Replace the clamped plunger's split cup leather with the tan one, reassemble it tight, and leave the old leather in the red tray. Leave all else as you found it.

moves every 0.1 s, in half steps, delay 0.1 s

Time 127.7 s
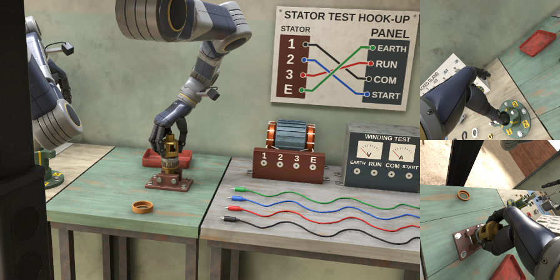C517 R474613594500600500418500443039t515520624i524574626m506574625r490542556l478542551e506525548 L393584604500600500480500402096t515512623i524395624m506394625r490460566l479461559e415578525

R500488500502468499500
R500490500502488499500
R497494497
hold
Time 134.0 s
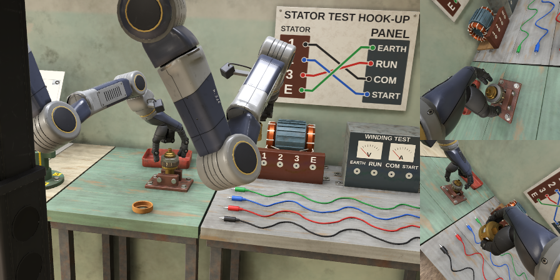C517 R527588555500600500484500599039t516519624i524573626m506573626r490543556l478542551e509578470 L473617595500600500420500441067t515494624i524412625m506412625r491460566l479461559e417576513

L500502500t500497500i500503500m500502500
L502504499t500495500i500505500m500505500
Lt500495500i500505500
Lt500495500i500505500m500505500
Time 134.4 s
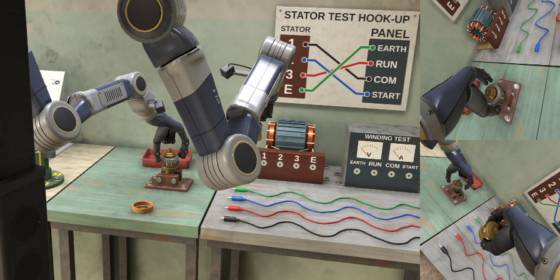C517 R527588555500600500484500599039t516519624i524573626m506573626r490543556l478542551e509578470 L474617595500600500420500441061t515491624i524416625m506415625r491460566l479461559e417576513

Rt501533489 Lt500495500i500505500m500505500
Li500505500m500505500
Lt500496500i500505500m501505500
Lt500496500i500505500m501505500
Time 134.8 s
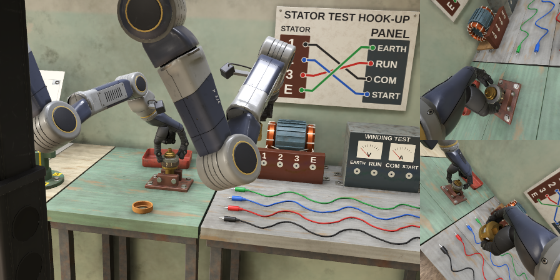C517 R527588555500600500484500599039t515519624i524573626m506574626r490543556l478542551e509578470 L474617595500600500420500441050t515486624i524421625m506421625r491460566l479461559e417576513

Lt500501500i500505500m500505500
Li500502500m500505500
Lt500496500m500501500
L497496500t501487499i499503500m500503499r499500498l500500498
L496480498t501482497i499508498m500507497r500500497
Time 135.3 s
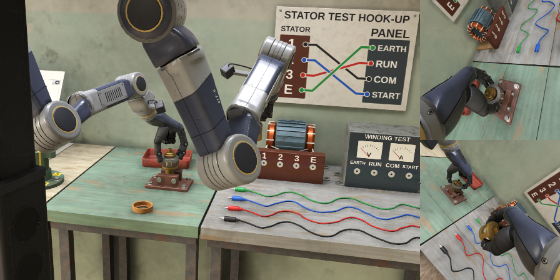C517 R527588555500600500484500599039t515519624i524573626m506574626r490543556l478542551e509578470 L474617595500600500420500441046t515486624i524425626m507425626r491460566l479461559e417576513

L496460498t501483497i499509498m499509497l501500497
L497436497t501483497i499512498m499511497r500500497
L495422491500502500500i499511498r500500497l501499498e530478499
L486438460500510500500l500500498e505492483
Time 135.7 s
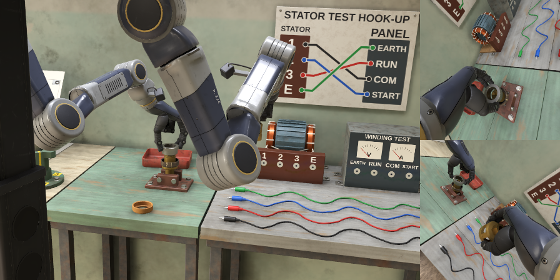C517 R527588555500600500484500599039t515519624i524573626m506574626r490543556l478542551e509578470 L474607594500600500419500441043t515484624i524426625m506426625r490460562l479461556e419575513

L475468428500516500500t500482497i499510498m500509498r500500497l500500498e465516466
L467494408500520500500e433532461
L465510402497522500500r500500497l500499498e411538466
L466518407498520501500e390542488
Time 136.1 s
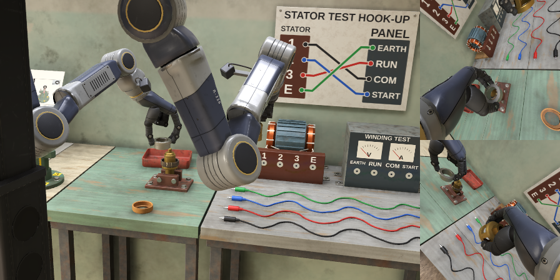C517 R527588555500600500484500599039t515519624i524573626m506574626r490543556l478542551e509578470 L469601578500600501413501452043t515484624i523426625m506426625r491460559l479460554e412577506

L470516414498520501500e364548529
L475516430499516498500r499499498l500499498e353544582
R497496500 L479520445499512498500e368524601
L481524451498510501500e401504587
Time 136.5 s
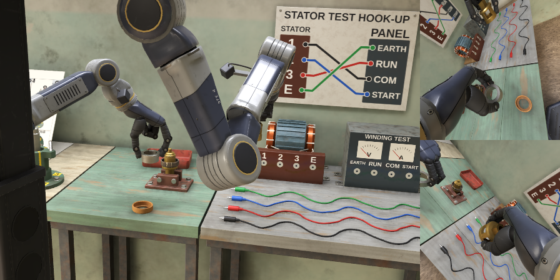C517 R527588555500600500484500599039t515519624i524573626m506574626r490543556l478542551e509578471 L463605561500600501407501464043t515484624i523426625m506426625r490459557l479459552e383587513

L483530457498508501500r500498499e425494566
L487546467497506500500e439492546
L488556476e454492526
L492550483e469492509
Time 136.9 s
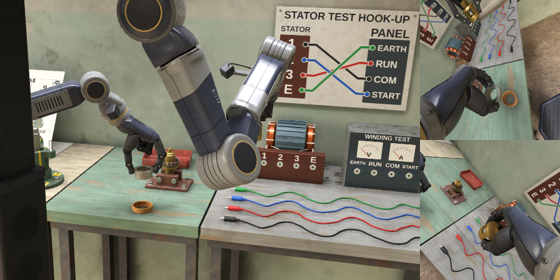C517 R527588555500600500484500599039t515519624i524573626m506574626r490543556l478542551e509578470 L460614553500600500405500469043t515484624i523426625m506426625r490458556l478458551e364587529

L494540489e481494502
L497530493e490498500
Rt503533490 L496518495e494500499
L497506497
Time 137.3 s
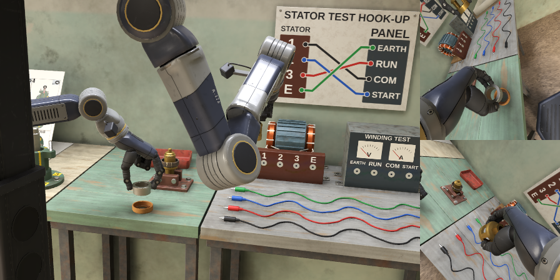C517 R527588555500600500484500599039t515519624i524573626m506574626r490543556l478542551e509578470 L460623551500600499405500469043t515484624i523426625m506426625r490458556l478458551e359585531

hold
hold
hold
L499510498
L499522498e501500489
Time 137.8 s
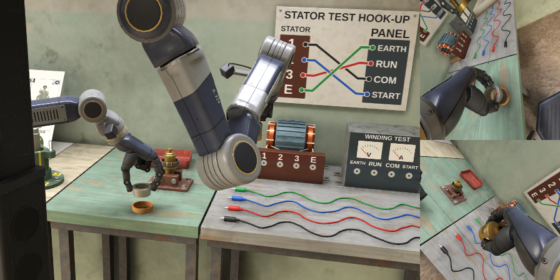C517 R527588555500600500484500599039t515519624i524573626m506574626r490543556l478542551e509578470 L460623551500600500405500469043t515484624i523426625m506426625r490458556l478459551e359585531

L499528498e500500484
L499526498e501502489
L499522498e501502494
L499518498
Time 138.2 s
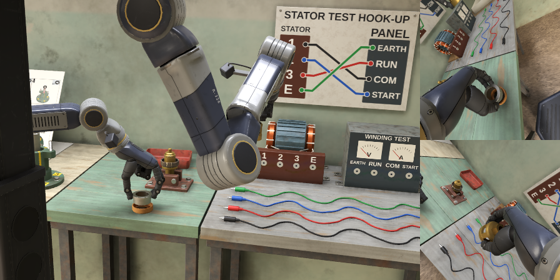C517 R527588555500600500484500599039t515519624i524573626m506574626r490543556l478542551e509578470 L460629551500600499405500469043t515484624i523426625m506426625r490458556l478459551e359586529

L499514498
L497510500
L497504500
hold
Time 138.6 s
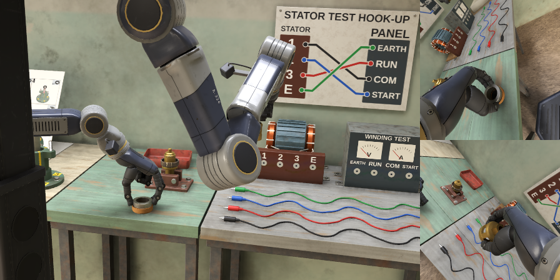C517 R527588555500600500484500599039t515519624i524573626m506574626r490543556l478542551e509578471 L460633551500600500405500469043t515484624i523426625m506426625r490458556l478459551e359586528

hold
L497498500503498500500t501491499i500505499m500504499
L497500500503496500500t501500500i500501500m500501500
Lt500501500i500498500m500499500
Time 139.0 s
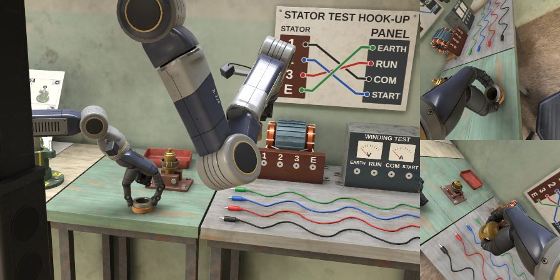C517 R527588555500600500484500599039t515519624i524573626m506574626r490543556l478542551e509578471 L460633551500600500405500468043t515484624i524426625m506426625r490458556l478459551e358586528

Lt500502500i500497500m500497500
Lt500503500i500496500m500496500
L499496498t500507500i500492500m500490500r500501502l500501501
L499482498t500510500i500489500m500487500r500503503l501503503
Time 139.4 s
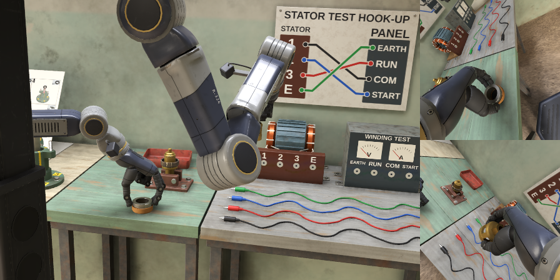C517 R527588555500600500484500599039t515519624i524573626m506574626r490543556l478542551e509578471 L460633551500600501406500467050t515488624i524422625m506423626r490458556l478459551e358586529

L497464500t500507500m500490500r500502506l500502505
L498446501499498498500t500503500r500501504l500501503
L501432507499496498500i500498500r500500503l500500502
L507426531500488500500r500500502l500499503
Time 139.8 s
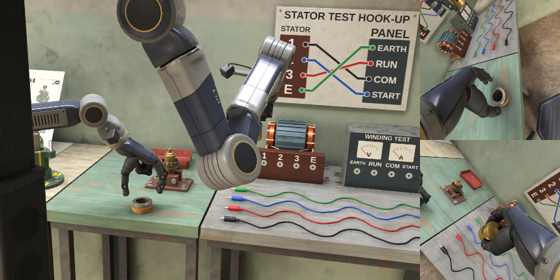C517 R527588555500600500484500599039t515519624i524573626m506574626r490543556l478542551e509578471 L460624551501600500406501466069t515496624i524412625m506411626r490460561l478461555e359586528

L514426553501480502500r500500502
L520436569498474501500r500500502
Rt504533490 L524448581500470500500r500500502l501500501
L526460587501474502500r500500502
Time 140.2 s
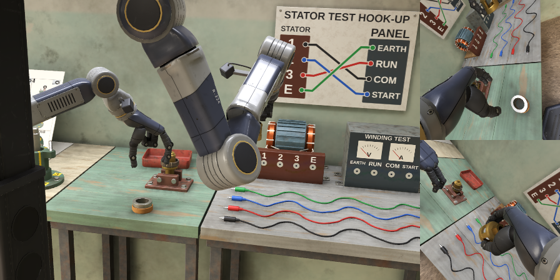C517 R527588555500600500484500599039t515519624i524573626m506574626r490543556l478542551e509578471 L464609564500600500413500451069t515495624i524412625m506411626r490460564l478460558e374588522

L526468590500482500500r500500502
L524476591502490499500l500501501e607476499
Ri497480494 L525486588
L522508572
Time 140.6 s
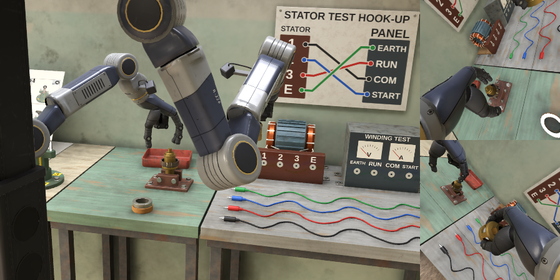C517 R527588555500600500484500599039t517519624i524573626m506573626r490543556l478542551e509578470 L471602584500600499419500441069t515495624i524412625m506411626r490460566l479461559e399585519

L517528556
L508546529
L501554507
L496552498
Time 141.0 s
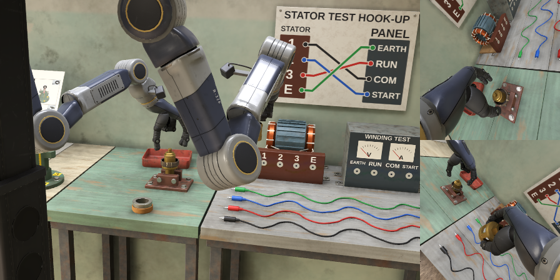C517 R527588555500600500484500599039t517519624i524573625m506573626r490543556l478542551e509578470 L474611595500600500419500441069t515495624i524412625m506411626r490460566l478461559e406582523

L496546498
Rt501534489i497481495 L497536497
L499526498
L499512498
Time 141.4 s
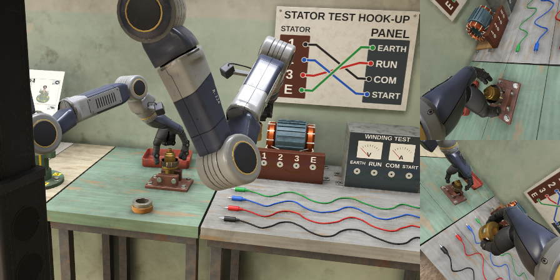C517 R527588555500600500484500599039t516519624i524573625m506573626r490543556l478542551e509578470 L474620595500600500419500441069t515495624i524412625m506411626r490460566l478461559e403583523

L496502498
hold
hold
Lt500496500i500504500m500504500
Li500505500m500505500
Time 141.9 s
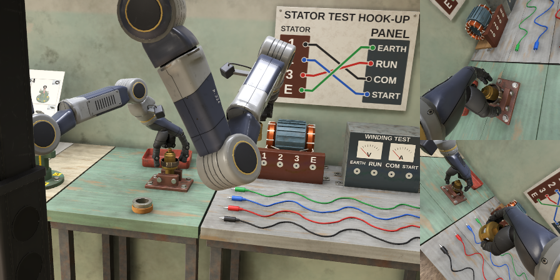C517 R527588555500600500484500599039t515519624i523573625m506573626r490543556l478542551e509578470 L474620595500600500419500441069t515495624i524412625m506411626r490460566l478461559e403584523

Lt500496500i500505500m500505500
Lt500496500i500505500m500505500
Lt500496500i500505500m500505500
Lt500496500i500505500m500505500
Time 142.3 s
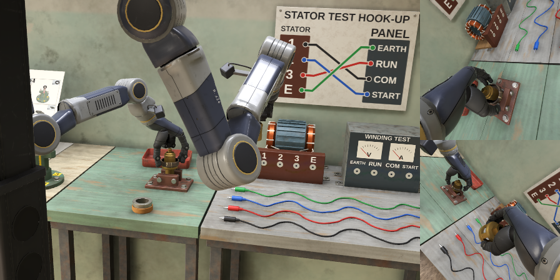C517 R527588555500600500484500599039t515519624i523573625m506573626r490543556l478542551e509578470 L474620595500600500419500441057t515490625i524418625m506418626r490460566l478461559e403584523

Lt500496500i500505500m500506500
Lt500496500i500505500m500506500
Lt500496500i500505500m500506500
Lt500501500i500502500m500501500
Lt501493500i500502500m500503499r500500499
